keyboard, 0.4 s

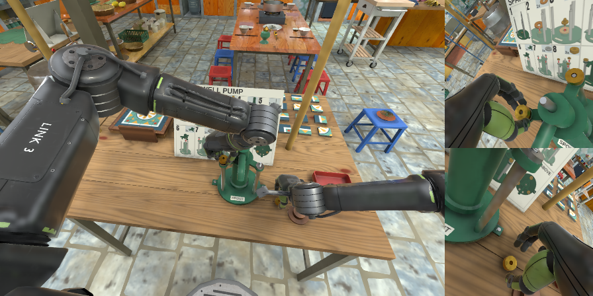R 197 590 309, 1 100 0, 13 0 99, 47, tips 15 16 124, 24 78 125, 6 77 125, -10 40 66, -21 39 60. L 2 435 357, 0 100 0, 76 0 -65, 19, tips 15 -28 124, 24 -62 125, 6 -62 126, -10 -43 56, -22 -42 51. Base. Camera 632, 0 74 67, 100 0 0

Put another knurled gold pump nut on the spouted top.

R> x1 L> d1 e17 x15 thumb 1 -3 -2 middle -1 1 -1
